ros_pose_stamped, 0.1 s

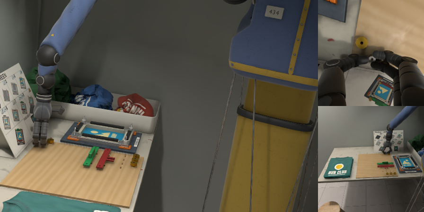R 400 -837 14, 6 4 -100, 86 51 7, 5, tips 0 -16 158, 15 13 160, -15 10 160. Camera 2032 233 803, -90 -33 -28, -38 91 15
pose: {position: {x: 0.3999, y: -0.8373, z: 0.0138}, orientation: {x: 0.493, y: 0.869, z: 0.031, w: 0.017}}
gripper: {position: 0.0054}
thumb: {thumb_x: 0.0000, thumb_y: -0.0164, thumb_z: 0.1584}
index: {index_x: 0.0152, index_y: 0.0130, index_z: 0.1597}
middle: {middle_x: -0.0152, middle_y: 0.0100, middle_z: 0.1602}

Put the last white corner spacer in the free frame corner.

pose: {position: {x: 0.3997, y: -0.8375, z: 0.0189}, orientation: {x: 0.493, y: 0.869, z: 0.031, w: 0.017}}
gripper: {position: 0.0021}
thumb: {thumb_x: 0.0000, thumb_y: -0.0142, thumb_z: 0.1574}
index: {index_x: 0.0152, index_y: 0.0121, index_z: 0.1592}
middle: {middle_x: -0.0152, middle_y: 0.0086, middle_z: 0.1593}
